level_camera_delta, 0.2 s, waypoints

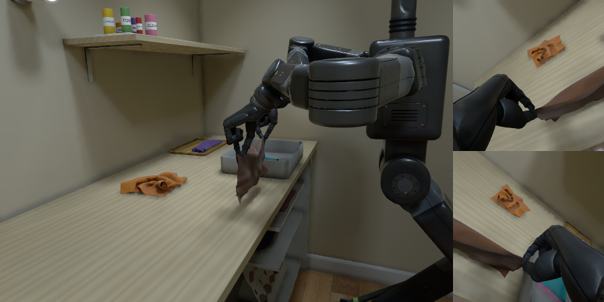R 120 212 1076, -7 100 -3, -92 -5 38, 0, tips 15 41 123, 16 55 124, 7 45 63, -10 43 56, -22 41 51. L 31 211 854, -2 100 7, 93 5 -37, 0, tips 15 -38 125, 17 -52 126, 6 -45 63, -10 -43 56, -22 -42 51. Base. Camera 1191, 0 24 97, 100 2 0

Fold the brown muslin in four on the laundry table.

R503497499500500500500t503521490i504480490m500500500r500500500l500500500 L502497499500500500501t504469485i506529485m500500501r500501500l500500500 B500501500
